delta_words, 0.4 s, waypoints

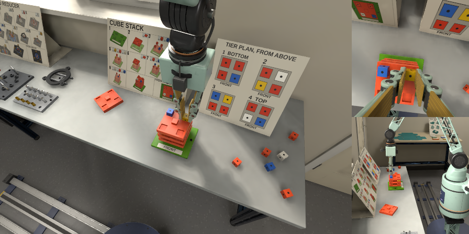R 16 490 367, 0 100 0, 92 0 -38, 21. Camera 619, -3 81 59, 100 4 0

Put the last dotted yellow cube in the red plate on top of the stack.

R right 0 tipaway 0 open 12
